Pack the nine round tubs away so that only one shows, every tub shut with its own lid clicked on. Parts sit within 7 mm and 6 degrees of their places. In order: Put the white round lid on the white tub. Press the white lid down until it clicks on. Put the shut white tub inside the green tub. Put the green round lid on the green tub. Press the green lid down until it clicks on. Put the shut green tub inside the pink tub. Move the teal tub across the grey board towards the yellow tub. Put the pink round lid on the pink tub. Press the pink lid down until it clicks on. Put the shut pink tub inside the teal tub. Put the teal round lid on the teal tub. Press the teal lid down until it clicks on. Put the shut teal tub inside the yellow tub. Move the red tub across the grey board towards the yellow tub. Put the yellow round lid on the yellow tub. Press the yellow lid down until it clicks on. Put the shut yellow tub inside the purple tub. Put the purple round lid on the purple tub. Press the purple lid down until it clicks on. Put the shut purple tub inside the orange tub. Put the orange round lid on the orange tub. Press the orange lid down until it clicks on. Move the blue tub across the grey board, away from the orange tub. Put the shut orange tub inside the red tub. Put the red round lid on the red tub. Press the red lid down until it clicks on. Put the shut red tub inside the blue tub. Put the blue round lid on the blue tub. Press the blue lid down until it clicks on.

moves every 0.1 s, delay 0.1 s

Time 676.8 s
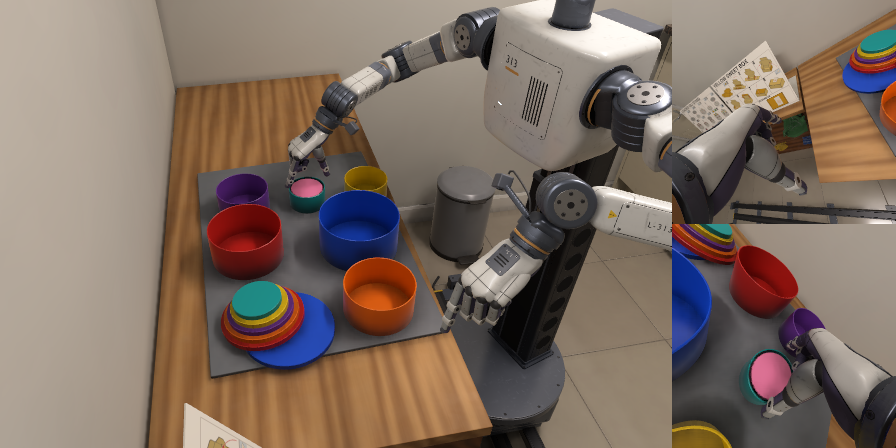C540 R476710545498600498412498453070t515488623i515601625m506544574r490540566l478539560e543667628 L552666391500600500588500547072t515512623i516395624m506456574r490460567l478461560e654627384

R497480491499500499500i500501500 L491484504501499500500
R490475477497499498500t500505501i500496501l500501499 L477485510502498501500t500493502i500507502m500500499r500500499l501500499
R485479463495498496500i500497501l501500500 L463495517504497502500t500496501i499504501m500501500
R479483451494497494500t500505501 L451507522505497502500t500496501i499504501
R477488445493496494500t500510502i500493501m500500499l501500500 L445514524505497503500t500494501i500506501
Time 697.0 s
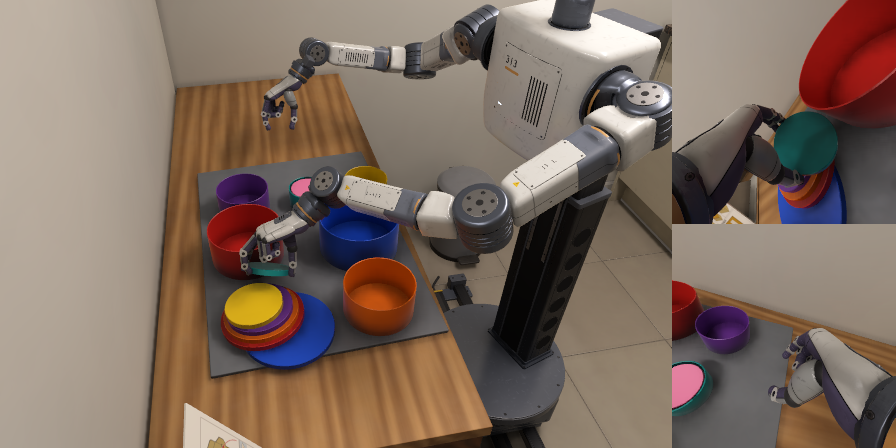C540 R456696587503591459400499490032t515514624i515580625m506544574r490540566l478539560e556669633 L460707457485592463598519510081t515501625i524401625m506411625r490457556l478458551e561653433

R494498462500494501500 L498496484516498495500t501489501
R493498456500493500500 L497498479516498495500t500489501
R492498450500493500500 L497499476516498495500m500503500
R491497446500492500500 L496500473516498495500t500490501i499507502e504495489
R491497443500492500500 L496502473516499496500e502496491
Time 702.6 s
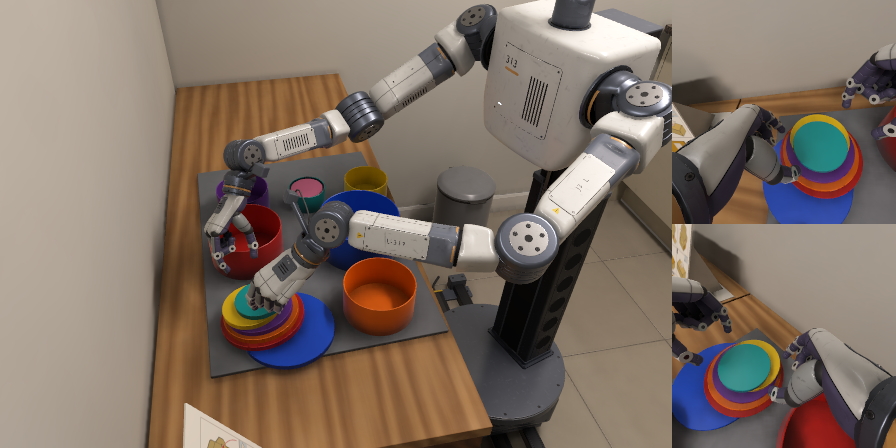C540 R445704458533587463422503437032t515514624i515580625m506544574r490540566l478539560e510665544 L465702432483595526579497562037t515490624i515419625m506457575r490459566l479461560e574655415

R501511493 L501506500501497501500t500493500i500507500m500500499l500500499
Lt501487499i501514499m500500497r500500497l500500498
Lt500499500i500502500m500500499r500501500l499500500
Lt500503500i500495500m500500501l500500501
L500500500r500500502
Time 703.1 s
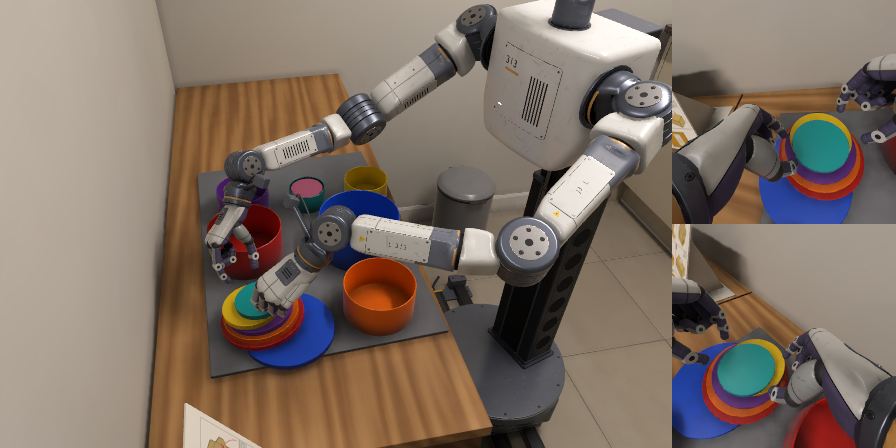C540 R445706456533587463422503437032t515514624i515580625m506544574r490540566l478539560e511665542 L465703432482595526577497564028t515483624i516425625m506457573r490460565l479461559e574656415

Rt500501500i500499500 Lt499500500i500499500
R500505500500500499500t500503500i500497500l501500499 L500505500500500499500t500498500
R501513499500500498500t501505500i501495500m500500497r500500497l501500497 L500513499
R502518497t500503500i500498500m500500499r500500499l500500499 L501518499500500499500
R502518497500500499500t500505500i500496500m500500498r500500498l500500499 L501518500i499500500
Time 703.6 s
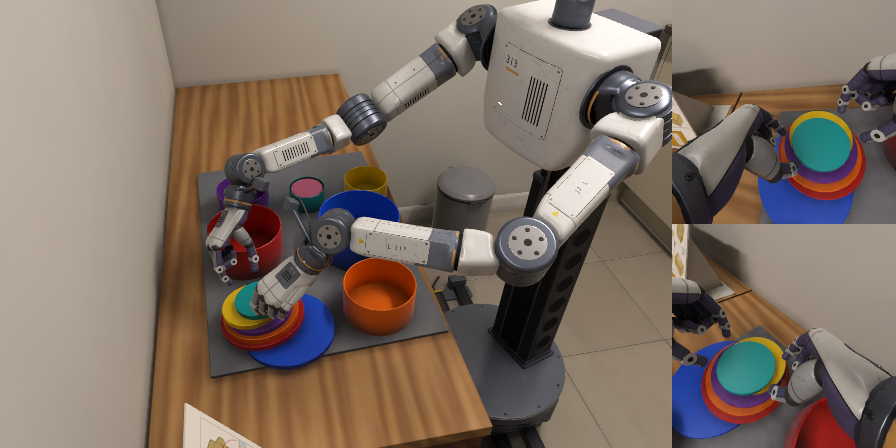C540 R446710455534587463422504437027t515518624i515576625m506544573r490540564l479539558e511665540 L465707432483595526577496564028t515483624i516423625m506457574r490460566l479461560e574658416

R502513497t500499500i500501500m500500502r500500502l500500501 L500514501
R503510498l500500501 L499511502
R504506496 L497507504
R505503494 L496504506
R506500492 L494502507
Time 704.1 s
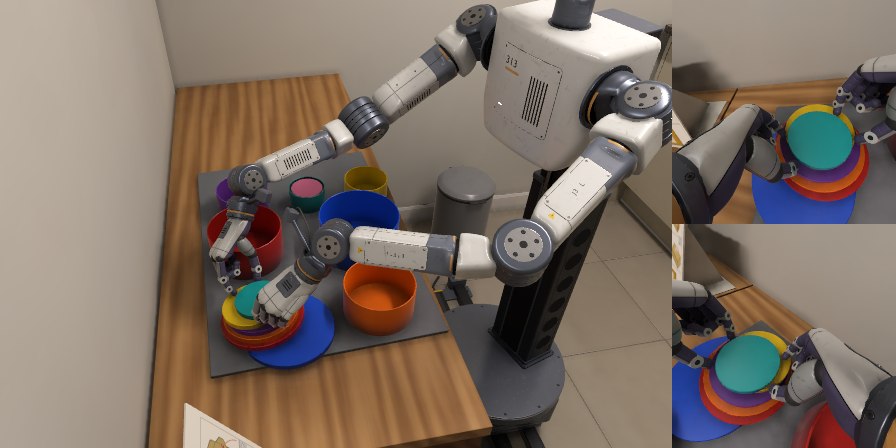C540 R447715454534586463422504437028t515517624i515577625m506544574r490540566l478539559e513666538 L464712433483595526577496564029t515483624i515423625m506457574r490460566l479461560e573659419

R506499492 L494501507
R505498494 L495500507i501500500
R504497495 L497499506
R503496496i501498500 L497496505
R503494496t504501500 L498494505t504498500i502502500
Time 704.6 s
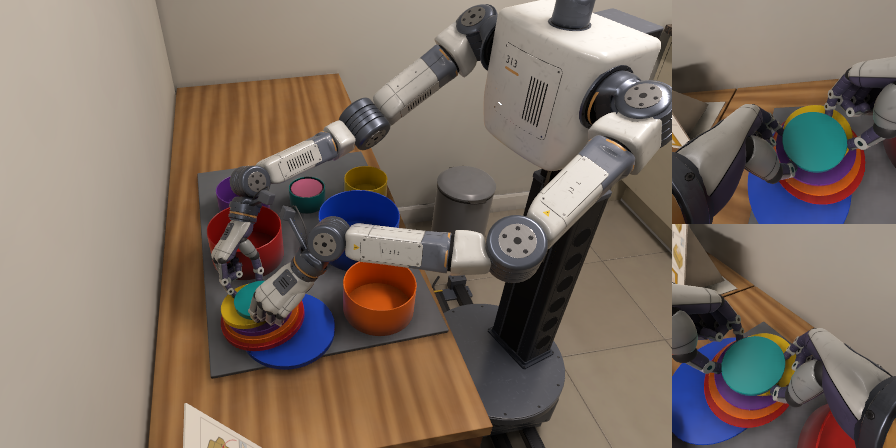C540 R448714452534587464422504438030t512516624i514578625m506544574r490540566l478539559e513666538 L463712434483595526576496564030t512484624i514422625m506457574r490460566l479461560e572659420

R503491496t505501500 L498490505t504495500i502505500m500500498r500500498l500500498
R503487496i502497501 L498487505m500500497r500500497e497492497
R503485496t506501500 L498485505t503495500m500500497l500500497
R503486496t504504500i502496500m500500499r500500499 L498486505m500500497r500500497
R504490496t503505500i502495499m500500497r500500497l501500498 L498490505
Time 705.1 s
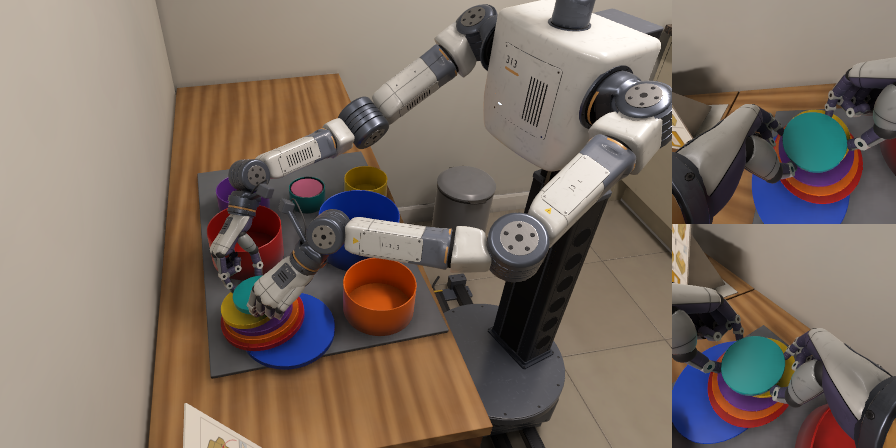C540 R448709452534587464422504438030t513516624i514578626m506544574r490540566l478539559e512666540 L463707434483595526576496565029t511483624i514422625m506456571r490460563l479461557e572656418

Ri501496499 L498494505m500500497r500499498l500499498
Rm500500497r500500497l501500497
R503499496m500500497r500501498
Rm500500497r500501498l500501498
R503498498 L498499506
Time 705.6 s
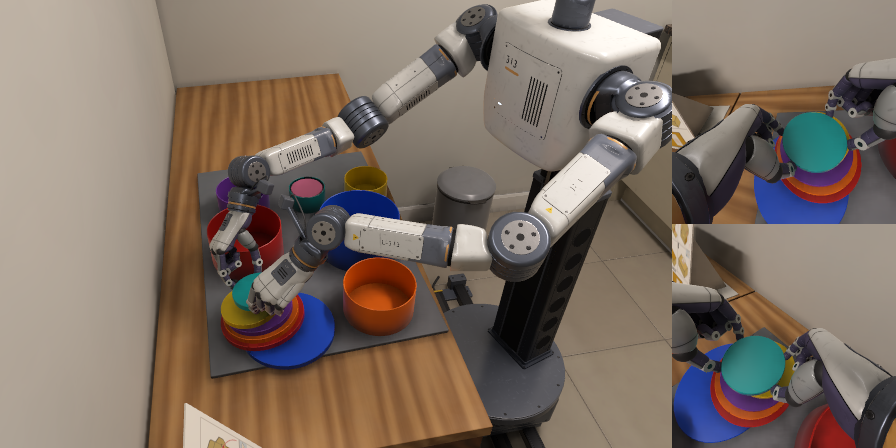C540 R448708452534587464422504438029t512517624i514578625m506544569r490541562l479539556e512666540 L463705434483595526576496565029t511483624i514422625m506456568r490459561l478460555e572656418

R505495503499500500500 L499495511
R507491510499501500500 L501491518500503501500
R510487519499503501500 L502487526500505502500
R512484527499504502500t503503500 L504486534500506502500
R515484537500506502500 L506485543501507503500
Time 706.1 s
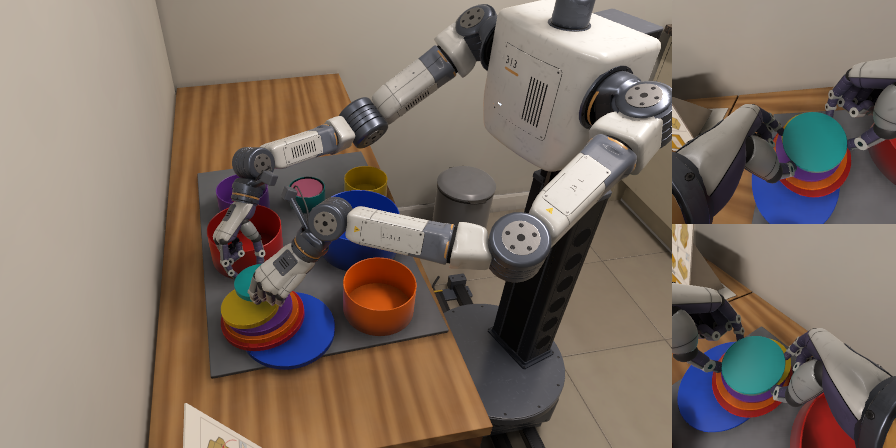C540 R450704460531587462419502441028t512517624i513578625m506544569r490541561l479540555e513672550 L464702440483595526579498562029t511483624i514422625m506456568r490459561l478460555e572656418

R517484544500507502500e510520554 L507486550501509503500
R519487550499508503500 L508489555501510504500
R519490552499508503500 L509492557501510504500
R520493554499508503500 L510495559501510504500e495506511
R520495553500508503500 L509496558501510504500t504497500e494504512
